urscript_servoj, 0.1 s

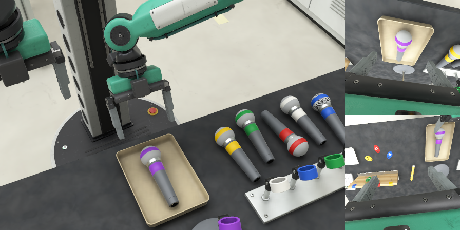R joints 106 56 -92 107 -78 98 -129, 549 -301 361, 0 0 -100, 0 100 0, 110. L joints 90 5 -112 111 -127 78 -69, 484 -80 122, 48 -4 -88, 9 100 1, 110. Torso joints 690. Camera 1011 -310 784, -58 33 -74, 49 87 0
servoj([1.8483, 0.9822, -1.6034, 1.8608, -1.3659, 1.7150, -2.2503]) # right
rq_move(0) # right
servoj([1.5642, 0.0792, -1.9593, 1.9398, -2.2243, 1.3697, -1.2001]) # left
rq_move(0) # left
set_torso([0.690])

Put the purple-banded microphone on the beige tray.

servoj([1.5745, 0.0796, -1.9495, 1.9464, -2.2096, 1.3776, -1.2018]) # left
